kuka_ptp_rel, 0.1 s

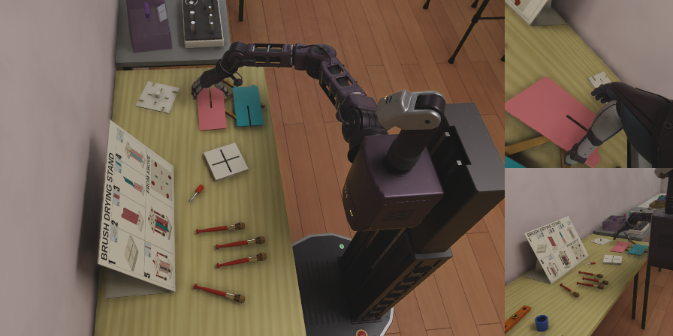R joints 18 79 -23 73 -90 48 162, 454 -540 58, -3 -2 -100, 100 1 -3, 81, tips 13 -17 100, 18 96 100, 3 97 102, -11 97 98, -24 94 81. Torso joints 628. Base. Camera 481 505 1240, -10 -53 -84, -99 10 5

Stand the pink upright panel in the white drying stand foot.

PTP_REL {A1 -0.23, A2 -0.43, A3 -0.09, A4 -0.45, A5 0.00, A6 -0.42, A7 -0.44}
